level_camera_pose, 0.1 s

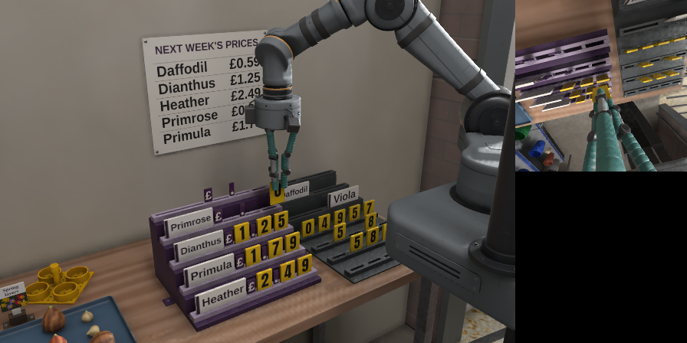R 38 407 987, 0 100 0, 48 0 88, 11. Base. Camera 623, -1 36 93, 100 2 0
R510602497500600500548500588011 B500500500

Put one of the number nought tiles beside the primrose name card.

R497598496500600500548500588000
